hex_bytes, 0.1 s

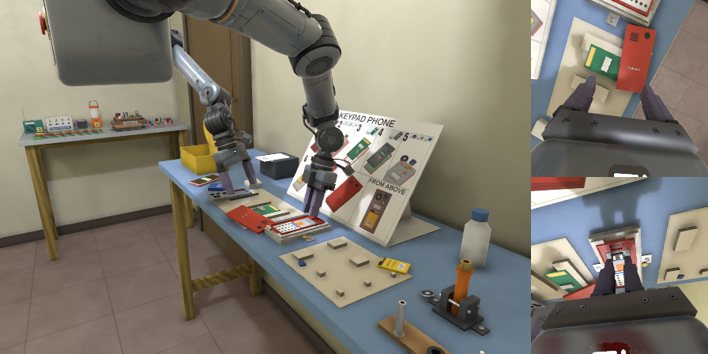R 122 397 944, -24 96 -12, 47 0 -88, 19. L -80 353 1043, 31 94 -14, -72 13 -68, 80. Base. Camera 1382, -1 30 95, 100 2 0

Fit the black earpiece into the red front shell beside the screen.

8327FD8247E58007EDDB2800800800800800800262800800800
